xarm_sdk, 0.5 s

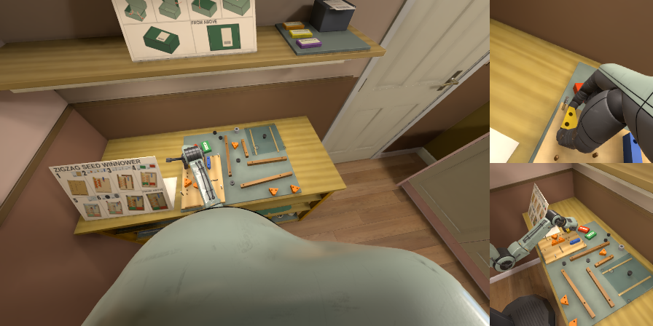R 691 114 57, 5 32 -95, 99 -17 0, 24, tips 20 26 148, 20 83 150, 8 53 76, -13 51 68. Base. Head -20 57. Camera 95 -24 830, 52 -19 -84, -34 -94 0
arm.set_servo_cartesian([691.3, 113.6, 56.6, -179.9, -19.0, 80.3])
arm.set_gripper_position(175)
arm.move_thumb(19.9, 25.6, 148.4)
arm.move_index(19.8, 83.5, 149.6)
arm.move_middle(7.8, 53.4, 76.2)
arm.move_ring(-13.3, 51.0, 67.8)
base.move(0.0, 0.0, 0.0)
head.move(-20.1, 56.7)

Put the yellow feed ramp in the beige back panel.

arm.set_servo_cartesian([685.6, 113.4, 89.8, -178.7, -18.2, 81.4])
arm.set_gripper_position(196)
arm.move_thumb(20.6, 22.8, 148.7)
arm.move_index(19.8, 86.0, 149.9)
arm.move_middle(7.8, 52.4, 76.2)
arm.move_ring(-13.3, 50.0, 67.7)
